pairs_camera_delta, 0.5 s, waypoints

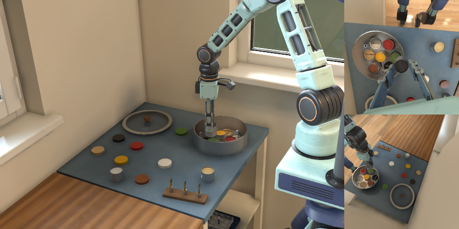R 142 32 1736, 5 88 47, -16 47 -87, 45. Base. Camera 990, -5 -88 -47

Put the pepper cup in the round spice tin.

position x=-16 y=+2 z=+92 rotation rx=+0.0 ry=-7.2 rz=-3.7 grip=-6
